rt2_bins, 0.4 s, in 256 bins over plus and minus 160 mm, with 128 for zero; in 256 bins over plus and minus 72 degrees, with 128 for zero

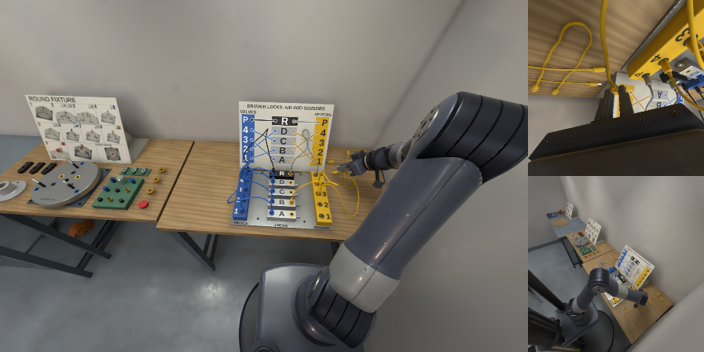R 541 -137 98, 47 41 -78, -67 74 -1, 13. Base. Camera 17 157 662, 63 4 -78, 6 -100 0

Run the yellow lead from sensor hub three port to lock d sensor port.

0 115 132 181 109 148 169 255 128 128 128
